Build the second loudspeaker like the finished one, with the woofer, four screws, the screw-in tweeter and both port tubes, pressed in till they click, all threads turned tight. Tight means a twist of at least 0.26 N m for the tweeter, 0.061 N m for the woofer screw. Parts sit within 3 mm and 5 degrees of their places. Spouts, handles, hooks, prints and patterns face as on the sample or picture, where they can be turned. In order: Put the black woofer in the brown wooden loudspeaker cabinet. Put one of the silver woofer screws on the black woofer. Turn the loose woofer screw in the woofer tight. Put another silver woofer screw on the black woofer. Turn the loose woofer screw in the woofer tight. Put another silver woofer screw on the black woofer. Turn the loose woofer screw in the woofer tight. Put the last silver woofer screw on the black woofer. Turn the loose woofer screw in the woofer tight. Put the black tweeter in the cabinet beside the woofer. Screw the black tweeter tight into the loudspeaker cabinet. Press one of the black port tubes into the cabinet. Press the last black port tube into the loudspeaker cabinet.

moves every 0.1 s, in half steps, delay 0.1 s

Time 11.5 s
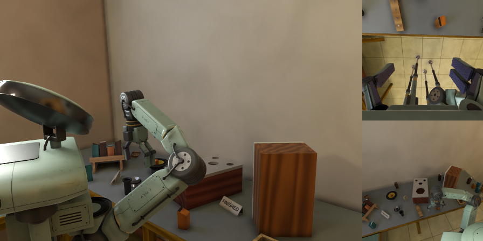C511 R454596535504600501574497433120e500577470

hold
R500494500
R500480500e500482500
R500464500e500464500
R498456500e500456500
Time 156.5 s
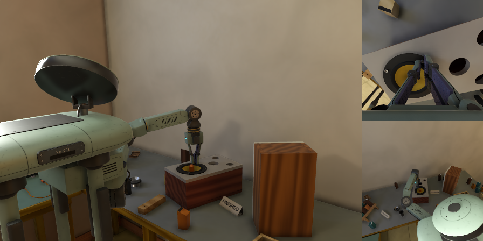C511 R512628626501600500599499515007e428585597

R493504503500612500500
R493504503500612500500
R495504505500612502500
R495504505500610502500e500500500
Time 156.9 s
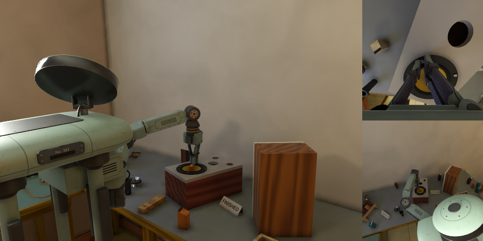C511 R511628626501600500577500436007e427589598

R497504508500610500500
R497504508500614500500
R499504508500612502500e506508503
R501504506500612502500e503490496
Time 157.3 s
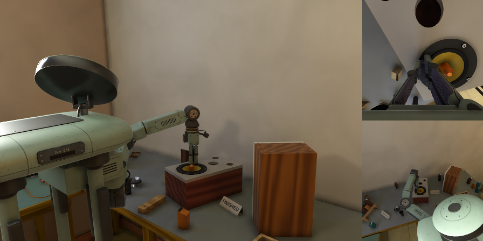C511 R510628627500600500505500400007e428590599

R503504507502614500500
R503504507502614500500
R503504505500612500500
R505504505500612500500e504492499
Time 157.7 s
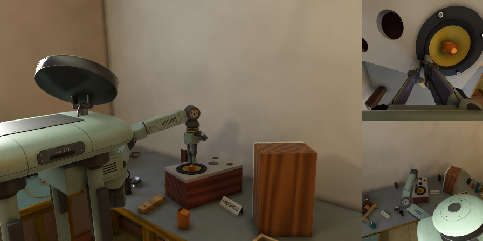C511 R511628628500600500429500430007e429590599

R506504503500612500500
R506504503502612500500
R506504501500610500500
R506504499500612500500
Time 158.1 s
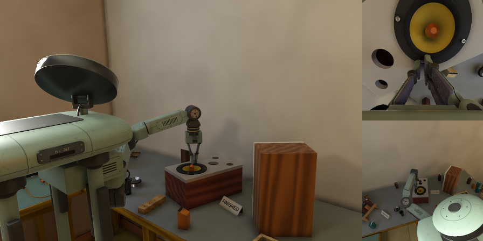C511 R512628629500600500400500506007e430590599

R505504497502612500500
R505504497502606500510
R502504498500566500507
hold
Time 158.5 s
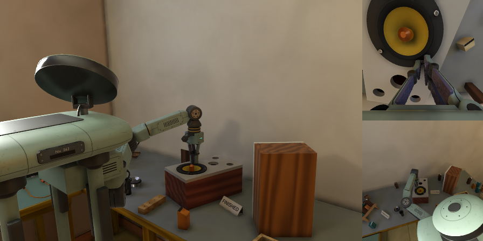C511 R513628628500600501435500576008e431593599

hold
R500500500500492500500
R498498502500452500500
R495498503500410500500
